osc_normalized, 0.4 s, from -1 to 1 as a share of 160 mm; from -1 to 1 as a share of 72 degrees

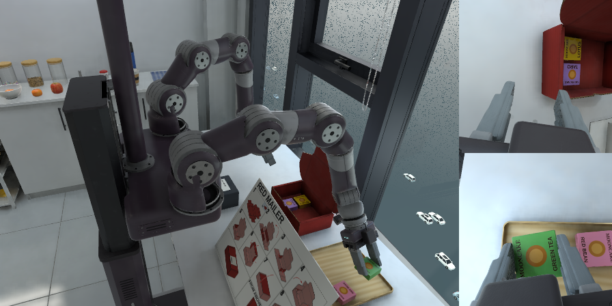R 530 -337 85, 13 -58 -81, -98 -20 -2, 51. L 462 197 134, 34 -43 -84, -15 -90 40, 50. Base. Camera -59 -753 838, 29 80 -53, 94 -33 1

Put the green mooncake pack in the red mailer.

[-0.054, 0.457, 0.097, -0.004, 0.005, 0.454, 0.15, 0.000, 0.002, -0.001, 0.000, 0.000, 0.000, -0.07, 0.000, 0.000, 0.000]
